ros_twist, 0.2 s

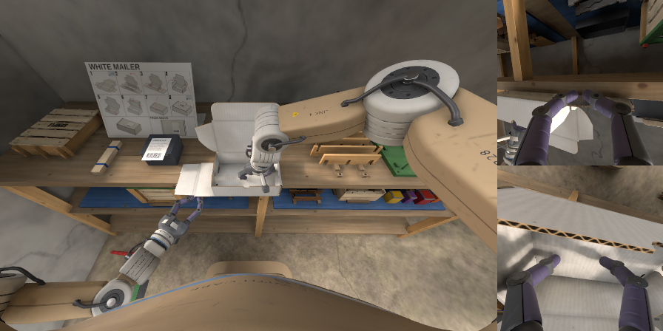R 446 -24 18, 32 7 -95, -19 98 0, 61, tips 0 -39 145, 0 38 146. L 367 193 -15, 90 -35 -24, 36 93 0, 6, tips 0 11 146, 0 -11 147. Base. Head 0 52. Camera 96 2 533, 61 0 -79, 0 -100 0

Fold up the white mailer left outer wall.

right_twist: {linear: {x: 0.002, y: 0.000, z: -0.001}, angular: {x: 0.00, y: 0.00, z: 0.00}}
right_gripper: {position: 0.062}
right_thumb: {thumb_x: 0.000, thumb_y: 0.000, thumb_z: 0.000}
right_index: {index_x: 0.000, index_y: 0.000, index_z: 0.000}
left_twist: {linear: {x: 0.049, y: -0.004, z: 0.056}, angular: {x: 0.03, y: 0.03, z: -0.17}}
left_gripper: {position: 0.005}
left_thumb: {thumb_x: 0.000, thumb_y: 0.000, thumb_z: 0.000}
left_index: {index_x: 0.000, index_y: 0.000, index_z: 0.000}
cmd_vel: {linear: {x: 0.000, y: 0.000}, angular: {z: 0.00}}
head: {pan: 0.00, tilt: 0.00}
